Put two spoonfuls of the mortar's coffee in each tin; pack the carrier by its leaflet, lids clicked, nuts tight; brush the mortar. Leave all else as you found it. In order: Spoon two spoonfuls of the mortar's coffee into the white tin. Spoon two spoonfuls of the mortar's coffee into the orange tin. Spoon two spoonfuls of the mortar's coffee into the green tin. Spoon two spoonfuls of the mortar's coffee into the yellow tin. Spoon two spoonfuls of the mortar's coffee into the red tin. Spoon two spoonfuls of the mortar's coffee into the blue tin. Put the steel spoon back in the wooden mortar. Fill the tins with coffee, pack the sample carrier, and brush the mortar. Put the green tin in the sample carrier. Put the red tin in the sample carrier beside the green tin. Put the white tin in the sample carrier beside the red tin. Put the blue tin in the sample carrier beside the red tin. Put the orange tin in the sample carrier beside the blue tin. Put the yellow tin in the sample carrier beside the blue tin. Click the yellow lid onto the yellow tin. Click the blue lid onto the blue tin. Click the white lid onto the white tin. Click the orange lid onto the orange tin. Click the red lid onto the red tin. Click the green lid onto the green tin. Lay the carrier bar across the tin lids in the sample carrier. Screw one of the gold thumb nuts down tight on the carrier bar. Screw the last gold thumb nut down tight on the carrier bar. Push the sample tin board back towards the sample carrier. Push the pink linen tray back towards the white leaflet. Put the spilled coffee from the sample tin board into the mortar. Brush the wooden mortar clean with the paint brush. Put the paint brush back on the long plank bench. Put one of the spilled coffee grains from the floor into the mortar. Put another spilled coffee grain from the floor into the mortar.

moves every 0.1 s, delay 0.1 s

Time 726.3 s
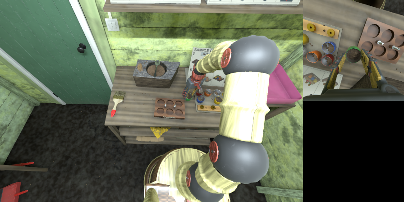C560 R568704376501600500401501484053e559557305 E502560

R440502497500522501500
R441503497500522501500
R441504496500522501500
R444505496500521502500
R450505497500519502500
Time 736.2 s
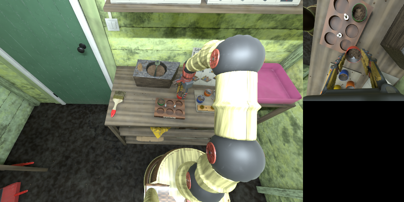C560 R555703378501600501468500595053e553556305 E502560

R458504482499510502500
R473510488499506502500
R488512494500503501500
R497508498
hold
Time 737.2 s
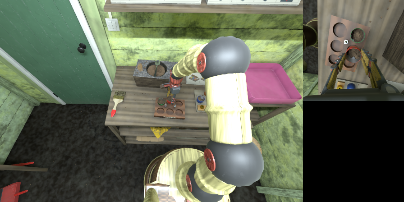C560 R542708372500600500478500598053e547557305 E502560

R502499499
hold
hold
R502504499500500501500
R502510498
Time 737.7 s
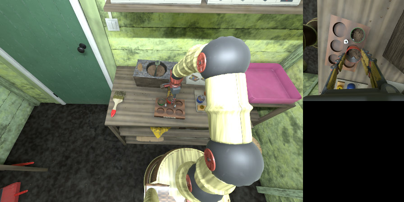C560 R542709373500600500478500598053e547558306 E502560

R502513498500500501500
R502513498
R502513498
R501512499
R501510499
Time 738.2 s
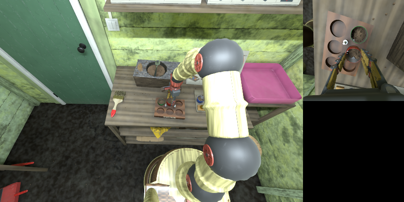C560 R543717372499600500478500598053e547562310 E502560

R501508498
R501504499
hold
hold
R501499499500500500511
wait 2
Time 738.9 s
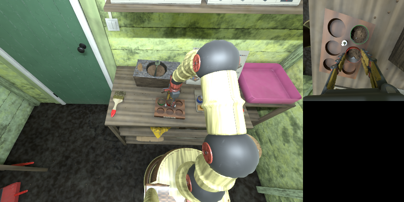C560 R543719372499600500478500598053e547564312 E502560

hold
hold
hold
R501497499
R501490499
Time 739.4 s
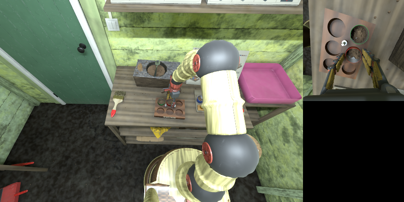C560 R543719372499600500478500598064e547564312 E502560

R500482499
R500473499
R503466499
R511457502
R522455504500498501500
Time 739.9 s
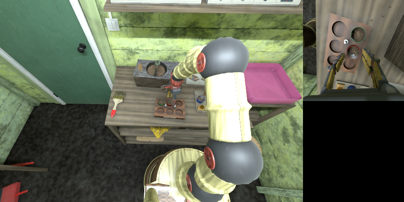C560 R543709372499600500478499598064e548558305 E502560

R538470508500496500500
R551490510499496500500
R557503513499495500500
R560507514500494499500
R561508512500494499500
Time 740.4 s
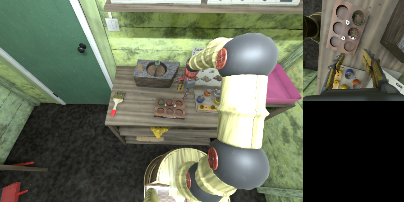C560 R567698378498600500471499596064e561555304 E502560

R561508512500495499500
R561509513500495499500
R560509513501494498500
R560509513501494498500
R560509513501495499500
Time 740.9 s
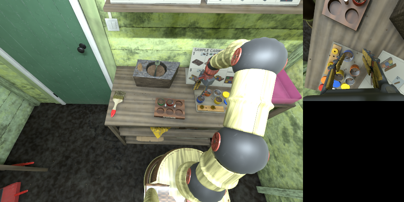C560 R599703385498600500461500592064e577564312 E502560

R560509513501495499500
R560508513501494498500
R557508512500494498500
R551507511500495499500
R537505508501497499500
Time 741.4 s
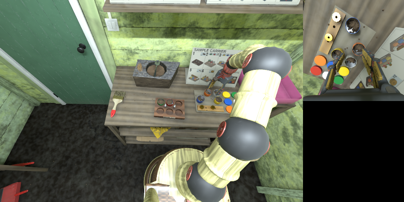C560 R631708392499600499451500587064e593577318 E502560

R522502505501498498500
R509499502
hold
hold
R499499499
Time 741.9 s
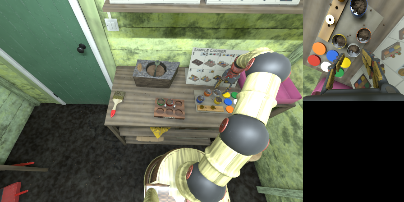C560 R640710394500600500449500586064e596580319 E502560

hold
hold
R498498499
R497498499
hold
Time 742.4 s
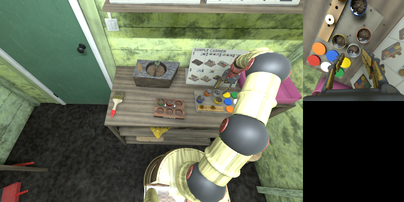C560 R640710394500600500449500586064e596580319 E502560

hold
hold
R498504498
R498510497
R497515497
R498516498
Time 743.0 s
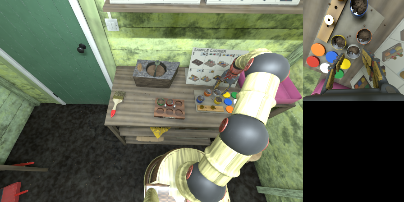C560 R639713393500600500449500586064e596582320 E502560

R498515498
R499511499
R499505499
hold
hold
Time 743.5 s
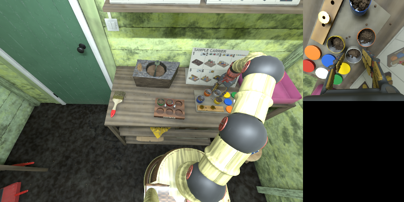C560 R639720393500600500449500586064e597585322 E502560

hold
hold
R499498499500500500476
hold
hold
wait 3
